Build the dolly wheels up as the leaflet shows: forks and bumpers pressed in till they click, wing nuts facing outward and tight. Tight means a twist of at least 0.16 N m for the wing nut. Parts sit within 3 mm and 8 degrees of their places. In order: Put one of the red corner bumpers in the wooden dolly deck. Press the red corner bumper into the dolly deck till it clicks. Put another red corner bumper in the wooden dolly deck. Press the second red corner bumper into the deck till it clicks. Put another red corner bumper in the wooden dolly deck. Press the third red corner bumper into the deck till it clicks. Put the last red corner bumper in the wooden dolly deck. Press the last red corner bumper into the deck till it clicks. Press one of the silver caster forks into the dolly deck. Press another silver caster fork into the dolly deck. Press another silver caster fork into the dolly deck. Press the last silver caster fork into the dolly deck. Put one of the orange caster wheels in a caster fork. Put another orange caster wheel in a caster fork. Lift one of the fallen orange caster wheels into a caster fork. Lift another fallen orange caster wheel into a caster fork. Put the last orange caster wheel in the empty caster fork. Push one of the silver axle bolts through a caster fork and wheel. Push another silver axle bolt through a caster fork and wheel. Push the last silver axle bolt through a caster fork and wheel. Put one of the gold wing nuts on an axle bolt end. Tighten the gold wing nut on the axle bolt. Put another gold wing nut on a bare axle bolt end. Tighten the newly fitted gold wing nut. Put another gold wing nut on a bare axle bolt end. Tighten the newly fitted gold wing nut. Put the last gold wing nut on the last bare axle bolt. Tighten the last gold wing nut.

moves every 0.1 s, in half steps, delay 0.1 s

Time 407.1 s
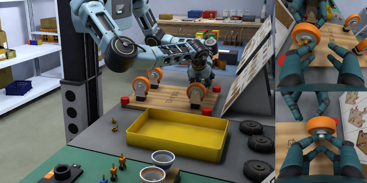C520 R567601552525577559593499462014t518486630i519516630m481505631r481496631e485554486 L566601575456548424410480539031t518525631i519478630m481475631r481525631e522568652

Li500495501
hold
Li500494501
Li500493501
hold
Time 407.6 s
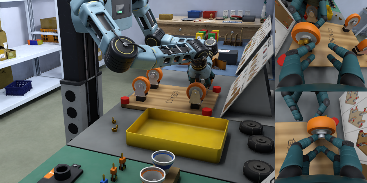C520 R567601552525577559593499462014t518486630i519516630m481505631r481496631e485554486 L566601575456549424410479539031t518525631i519478630m481475631r481525631e522568652

Li500493502
Li500492502
hold
Rt500527484i500463476m500463469r500538468
Rt500513495i500481492m500481489r500520489 L500494500i500492501
Rt500499500i500501500m500501500r500499500 L498482502i500491501
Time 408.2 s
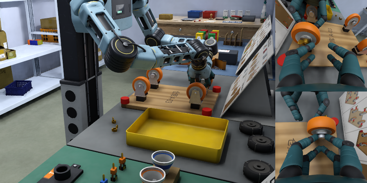C520 R567601552525577559593499462014t518486630i519516630m481505631r481496631e485554486 L566601575456549424410479539032t518525631i519477631m481475631r481525631e522568652

Rt500497500i500503500m500503500r500497500 L502472498
Rt500496500i500505500m500504500r500496500 L509468497
Rt500494500i500507501m500512500r500487500 L515474494i500494501
Rt501493501i500508501r500488500 L520484491
Rt501493501i500503501 L522494489i500500501
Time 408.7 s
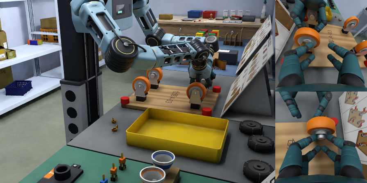C520 R567601552525577559592500462022t518482630i519521630m481510631r481491631e485554486 L567597575456549425410479538038t518525631i519471632m481475631r481525631e523568652

Ri500498501 L524500489i500502500
Rt500501500i500495500m500502500 L522508491i500505499
Rt500501500i500499500 L520512491i500504499
Rt500505499i500493498m500493498r500507498 L513518494i500503499
Rt500512496i500482494m500482493r500518493 L507520497
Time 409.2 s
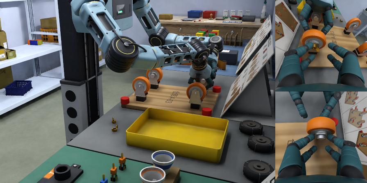C520 R567601552525577559592500462028t519477631i519521631m481519631r481481631e485554486 L571597573456549425410479539035t518525631i519473631m481475631r481525631e527567649

Rt500501500i500499500m500499500r500501500 L500516498
Rt500503499i500495499m500497499r500504499
Rt500502499i500497499m500501500 L498498500
Rt500505499i500494499m500496499r500504499 L496486501
Rt500502500i500497499m500499500r500502500 L491480505
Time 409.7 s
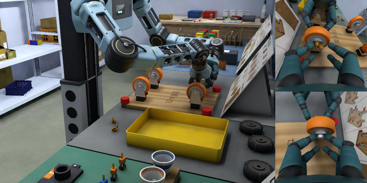C520 R567601552525577559592500462018t519482630i519516630m481512629r481489629e485554486 L573600572456549425410479538034t518525631i519475631m481475631r481525631e528567647

Ri500499500m500501501r500499500 L485476508
Rt500501500r500498501 L478480509
Rt500501500m500503501r500497501 L474486510
Ri500500501m500503501 L476494511
Rt500500501r500497501 L478500509
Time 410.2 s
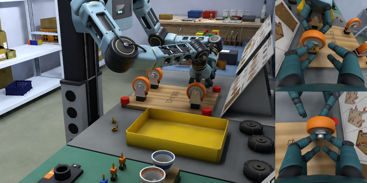C520 R567601552525577559592500462018t519482630i519516630m481511629r481489629e485554486 L570596573456549425410479538034t518525631i519475631m481475631r481525631e525567650

Rm500502501 L485502506
hold
Ri500501500
hold
hold
Rm500501500
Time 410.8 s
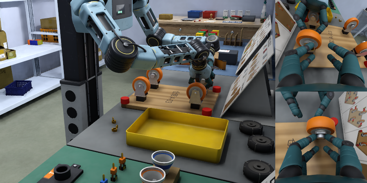C520 R567601552525577559592500462019t519482631i519517630m481514630r481487630e485554486 L567597574456549425410479538034t518525631i519475631m481475631r481525631e523568652

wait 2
Rt500504498i500494498m500494498r500505498
Rt500505498i500493498m500493498r500507498
Ri500493498m500493498
Rt500505498i500492497m500494498r500506498
Rt500506498i500491497m500495498r500505498
Rt500507498i500489497m500495498r500505498
Rt500508498i500488496m500494498r500506498
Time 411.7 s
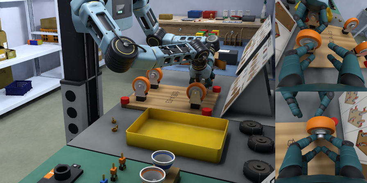C520 R567601552525577559592500462016t518483630i519515630m481507628r481494628e485554486 L567597574456549425410479538034t518525631i519475631m481475631r481525631e523568652

Rt500509497i500487495m500493497r500507497
Rt500510497i500485494m500492496r500508496
Rt500511497i500484494m500491496r500509496 L497502504
Rt500511496i500483493m500489495r500510495 L491508505
Rt500512495i500481492m500488494r500512494 L487514506
Rt500513495i500480492m500487494r500513494 L489518506
Rt500514495i500479491m500486493r500514493 L491520505
Rt500514494i500478490m500485492r500515492 L493524503
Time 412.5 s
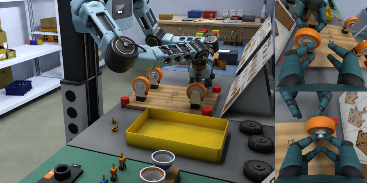C520 R567601552525577559592500462015t518484630i519515630m481506628r481495628e485554486 L566598575457549424410479538034t518525631i519474631m481475631r481525631e522568652

Rt500515494i500476489m500484491r500516491 L496522501
Rt500516493i500475488m500483490r500517490 Li500499501
Rt501517493i500474487m500482489r500518489
Ri500473486m500481488r500519488
Rt501518492i500472485m500480488r500520488 Li500496501
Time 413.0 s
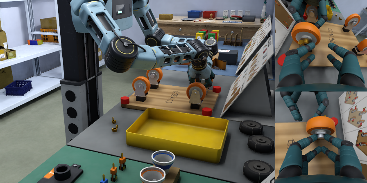C520 R567601552525577559592500462014t518484630i519515630m481506628r481495628e485554486 L566601575456549424410479539031t518525631i519478630m481475631r481525631e522568652

Rt500519492i500471485m500479487r500521487 Li500495501
Rt500520491i500470483m500478486r500522486
Ri500469482m500477485r500523485 Li500494501
Rt500521490i500468481m500476484r500524484 Li500494502
Rt500514494i500478489m500483490r500516490 L498498500i500493502
